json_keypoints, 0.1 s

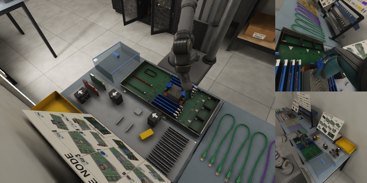R 385 192 73, -1 -1 -100, 68 73 -1, 35, tips 14 15 104, 17 63 105, 4 64 105. Base. Camera 822 309 684, -42 -40 -81, -63 77 -5
{"arm": {"points": [386.6, 192.9, 193.1, 366.4, 171.7, 73.5, 404.3, 212.1, 72.8], "thumb": [13.6, 15.4, 104.1], "index": [17.4, 62.9, 105.3], "middle": [3.8, 64.0, 105.5]}, "base": [0.0, 0.0, 0.000]}

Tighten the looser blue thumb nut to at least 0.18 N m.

{"arm": {"points": [386.7, 193.0, 192.9, 376.0, 168.2, 72.7, 397.4, 219.2, 73.0], "thumb": [11.8, 15.7, 104.5], "index": [17.3, 63.1, 105.3], "middle": [3.8, 63.1, 104.8]}, "base": [-0.1, -0.2, 0.000]}
